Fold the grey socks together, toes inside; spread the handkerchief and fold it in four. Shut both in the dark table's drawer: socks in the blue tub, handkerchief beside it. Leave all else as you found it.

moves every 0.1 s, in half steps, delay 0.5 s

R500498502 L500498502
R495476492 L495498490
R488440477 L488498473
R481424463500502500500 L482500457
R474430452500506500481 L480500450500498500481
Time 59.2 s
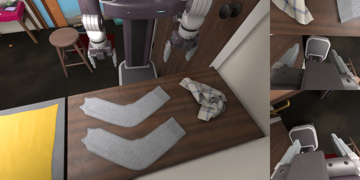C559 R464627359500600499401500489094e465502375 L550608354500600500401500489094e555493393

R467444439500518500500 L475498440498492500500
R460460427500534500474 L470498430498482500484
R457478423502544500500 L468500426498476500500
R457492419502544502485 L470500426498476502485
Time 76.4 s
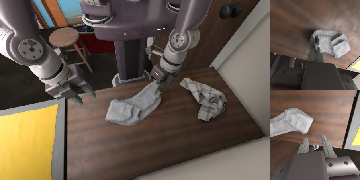C559 R456599298522598501417519448040e453489340 L521611315479597486420475445004e541495355

R442500502493440516500 L457484487507530482500
R444500502495440516500 L457490487507530482500
R458500503497456512500 L457498487501528484500
R476498502497472508500 L455502485495530484500
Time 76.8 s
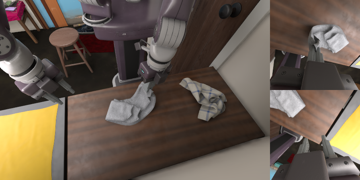C559 R440598299512599501448508415040e448489342 L512605312490599493410488459004e534495357

R490498503 L455510485491530483500
R498498504500496502500 L455516487487528485500
L455522487485528485500
L455526487483528483500
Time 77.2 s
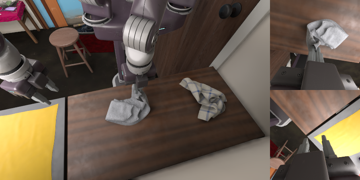C559 R429598299502600500485501401040e445489342 L502603308503600498402503479004e525500355

L457530487485526483500
L463534487487522485500
L471538492489514487500
L478538494491504491500
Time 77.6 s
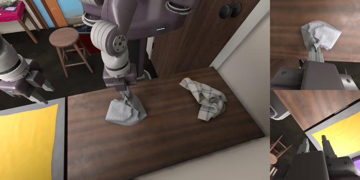C559 R427598299500600500492500400040e445489342 L492606305515598488401515500004e515507355

L484538497490498495500
L488538497492498495500
L494522500
L498506502498500500500
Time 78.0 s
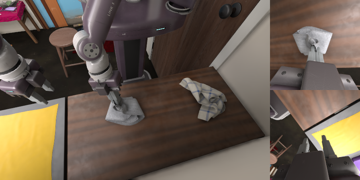C559 R427598299500600500492500400040e445489342 L483614302524594476405528513004e505517356

hold
hold
hold
L514492501500500500522
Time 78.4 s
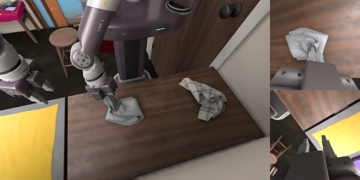C559 R427598299500600500492500400040e445489342 L480622300528592472406532510004e501525355

L524488500
L516484503
L504476506
R508498503500498500500 L501452510
R520498501500492500500 L509430515502500500500
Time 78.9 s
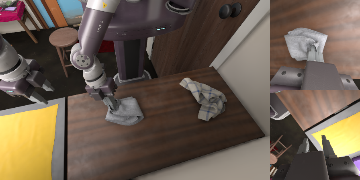C559 R427598299500600500492500400040e445489342 L480622301528592471406532510004e502524355

R554498500498476502500 L529444520504500502500
R588500498496460504500 L544472525508500503503
R602500497496454504500 L554488526510500503500
R604500497496452502500 L554492526508500505500
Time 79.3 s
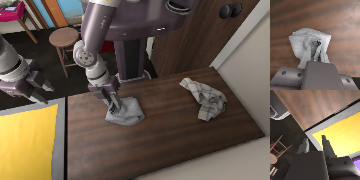C559 R427598299500600500492500400040e445489342 L483617301528592471406532510026e504518357

R602500497496452500500 L554492528508500505500
R602500499496452500500 L556492528508498503500
R604498497496452500500 L556492528508498505500
R605500495496450500500 L556494528508498505504
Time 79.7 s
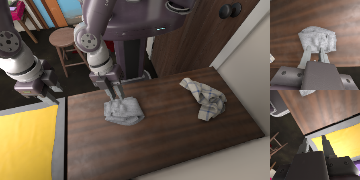C559 R441599298498600498514498401040e454488343 L490608305526593475405530512029e510508359

R605500495496452500500 L556492526508498505500
R606500498496454500500 L556492526508498505503
R606500498496454500500 L556492528508496505500
R607500496496454500500 L554492528506496504500
